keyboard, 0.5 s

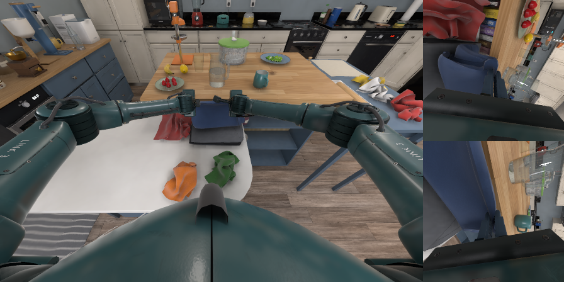R 103 403 605, 0 53 85, 0 -85 53, 8. L -94 401 606, 1 52 85, 0 -85 52, 4. Base. Head 0 49. Camera 1400, 0 75 66, 100 0 0

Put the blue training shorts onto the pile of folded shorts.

R> f8 s14 k1 x2 L> d1 f8 s14 k1
